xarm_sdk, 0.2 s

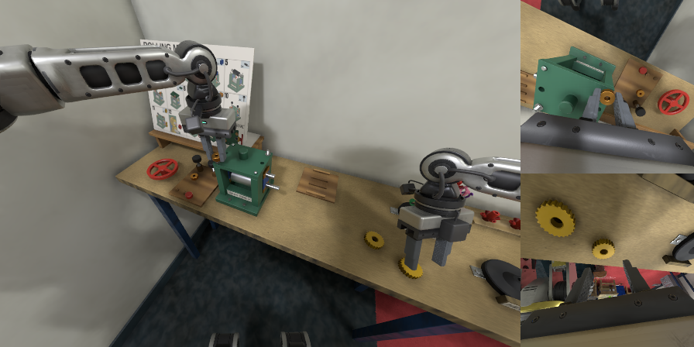R 255 -358 897, -50 -5 -87, 11 -99 0, 55. L 484 109 1009, 0 0 -100, 23 97 0, 24. Base. Camera 122 -1 1292, 72 -1 -70, -1 -100 0
right.set_servo_cartesian([255.4, -357.6, 897.4, -180.0, 30.1, 6.1])
right.set_gripper_position(429)
left.set_servo_cartesian([483.6, 109.1, 1008.8, -180.0, 0.2, 166.4])
left.set_gripper_position(189)
base.move(0.0, 0.0, 0.0)

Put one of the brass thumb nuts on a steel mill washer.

right.set_servo_cartesian([255.5, -357.3, 897.5, -180.0, 30.1, 6.1])
left.set_servo_cartesian([483.6, 110.1, 1007.9, -180.0, 0.1, 154.2])
left.set_gripper_position(305)
base.move(-0.3, -0.1, 0.0)
